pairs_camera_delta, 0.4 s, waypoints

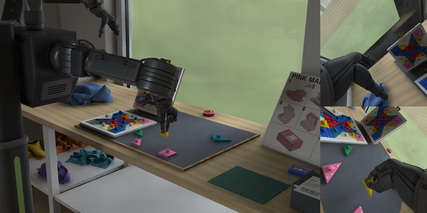R 15 83 1597, 0 96 29, 29 -28 91, 5, tips 13 29 104, 21 46 105, 5 47 106, -8 34 49, -18 34 44. L -226 -322 1928, 0 96 29, -71 21 -68, 81, tips 13 10 103, 18 -89 104, 3 -90 105, -11 -90 102, -24 -88 86. Base. Camera 624, 0 -96 -29

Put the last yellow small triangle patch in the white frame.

R: position x=-75 y=-29 z=+94 rotation rx=+0.1 ry=-28.6 rz=-8.7 grip=-5 thumb thumb_x=+1 thumb_y=+8 thumb_z=-2 index index_x=-1 index_y=-4 index_z=-2 middle middle_x=+0 middle_y=-5 middle_z=-2 ring ring_x=-1 ring_y=+1 ring_z=-1 little little_x=+0 little_y=+0 little_z=+0 | L: position x=+0 y=+0 z=+0 rotation rx=+0.0 ry=+0.0 rz=-0.1 | base forward=+0 left=+0 turn_left=+0.0
